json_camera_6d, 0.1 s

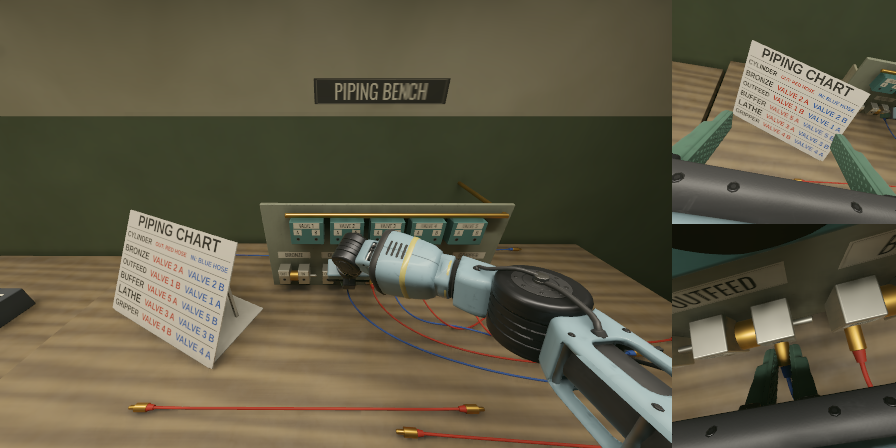R 35 176 678, 0 53 85, 100 2 -1, 15. L -516 39 240, 9 7 99, 99 6 -9, 110. Base. Camera 1404, 0 -87 -49
{"right": {"position": [0.035, 0.176, 0.678], "rotation": [0.020, -0.848, 0.530, 1.000, 0.017, -0.011], "gripper": 0.015}, "left": {"position": [-0.516, 0.039, 0.240], "rotation": [0.062, -0.996, 0.060, 0.994, 0.057, -0.091], "gripper": 0.110}, "base": [0.000, 0.000, 0.000]}

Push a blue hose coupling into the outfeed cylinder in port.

{"right": {"position": [0.035, 0.173, 0.685], "rotation": [0.022, -0.857, 0.515, 1.000, 0.021, -0.008], "gripper": 0.000}, "left": {"position": [-0.516, 0.038, 0.243], "rotation": [0.062, -0.996, 0.062, 0.994, 0.056, -0.091], "gripper": 0.110}, "base": [0.000, 0.000, 0.000]}
